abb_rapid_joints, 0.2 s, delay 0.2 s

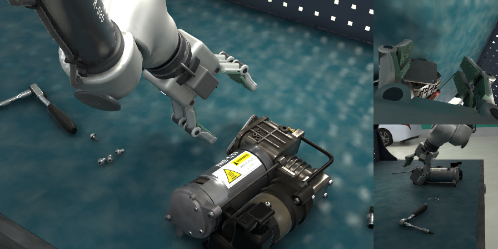R joints -65 43 103 -88 24 28, 671 549 90, 58 27 -76, 68 36 64, 85. Camera 475 -115 576, 17 78 -61, 98 -19 3
MoveAbsJ [-64.9,43.4,102.7,-87.9,24.5,28.0], vmax, fine, tool0;
g_MoveTo 84.7;

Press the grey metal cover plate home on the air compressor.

MoveAbsJ [-69.3,44.1,97.7,-75.2,38.5,35.9], vmax, fine, tool0;
g_MoveTo 86.8;
